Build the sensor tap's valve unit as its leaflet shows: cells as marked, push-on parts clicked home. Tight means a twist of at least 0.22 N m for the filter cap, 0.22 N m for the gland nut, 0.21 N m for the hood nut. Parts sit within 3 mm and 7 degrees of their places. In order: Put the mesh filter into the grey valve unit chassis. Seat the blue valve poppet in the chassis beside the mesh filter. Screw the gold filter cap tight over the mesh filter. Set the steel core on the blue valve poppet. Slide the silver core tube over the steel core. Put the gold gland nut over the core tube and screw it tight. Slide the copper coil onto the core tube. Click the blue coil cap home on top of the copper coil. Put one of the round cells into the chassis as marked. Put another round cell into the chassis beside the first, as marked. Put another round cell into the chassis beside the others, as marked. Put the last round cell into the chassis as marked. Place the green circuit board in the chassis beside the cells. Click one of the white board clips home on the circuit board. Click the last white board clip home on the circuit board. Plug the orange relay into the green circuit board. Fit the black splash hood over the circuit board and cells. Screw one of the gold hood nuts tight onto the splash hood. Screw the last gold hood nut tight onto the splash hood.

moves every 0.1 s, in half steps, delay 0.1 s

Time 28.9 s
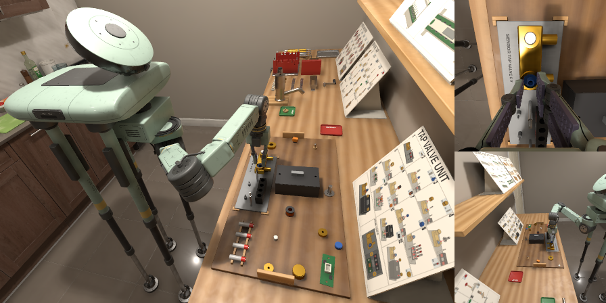C537 R512661443500600500596500472022e460612369

R512428424
R515452392
R517482373e431510474
R519500361e426502479
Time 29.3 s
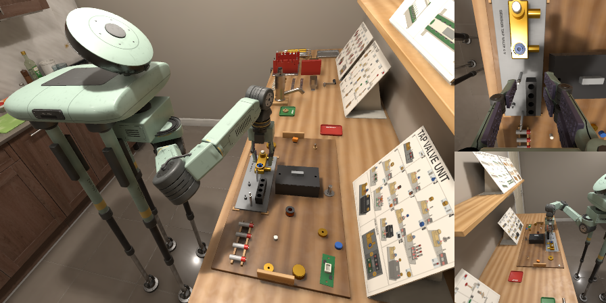C537 R515650422500600501596500472052e449613365

R519508361e437508483
R519512361e445500490
R520516356e452494494
R519512361e468502495
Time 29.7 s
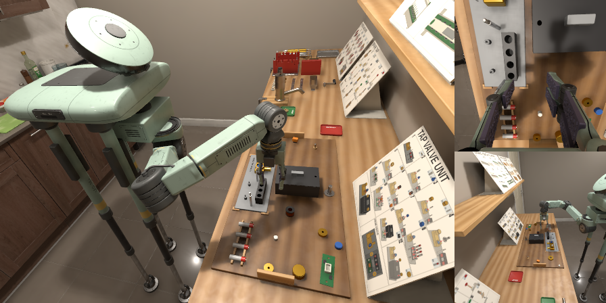C537 R519652393500600501596500472052e437613362

R519512361
R519514361
R520514356
R520514358
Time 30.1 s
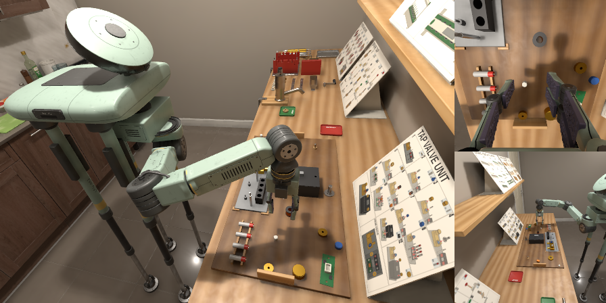C537 R523655364500600501596501472052e436617361

R520524365
R518550384
R515568409
R510564441
